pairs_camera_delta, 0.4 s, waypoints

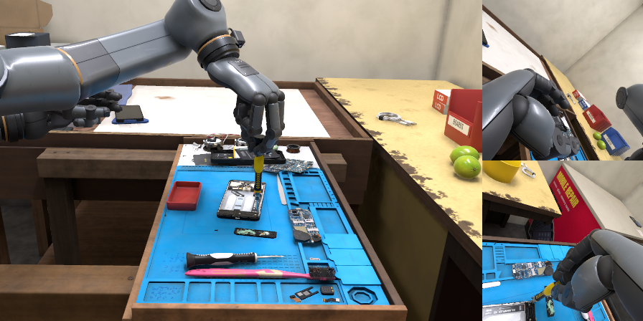R 28 -25 693, 3 95 31, 76 18 -63, 4, tips 16 35 123, 24 56 124, 6 54 124, -14 43 56. L -227 -92 761, 100 7 -3, -6 40 -92, 43, tips 17 -17 124, 26 -76 125, 6 -76 125, -13 -40 67. Camera 353, 3 -93 -36

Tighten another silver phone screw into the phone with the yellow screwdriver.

R: position x=-2 y=+0 z=-2 rotation rx=+1.0 ry=-34.6 rz=-13.3 grip=-4 thumb thumb_x=+1 thumb_y=+10 thumb_z=-3 index index_x=+0 index_y=-7 index_z=-2 middle middle_x=+0 middle_y=-5 middle_z=-2 ring ring_x=+0 ring_y=+0 ring_z=+0 | L: position x=+0 y=+0 z=+0 thumb thumb_x=+0 thumb_y=+0 thumb_z=+0 index index_x=+0 index_y=+0 index_z=+0 middle middle_x=+0 middle_y=+0 middle_z=+0 ring ring_x=+0 ring_y=+0 ring_z=+0
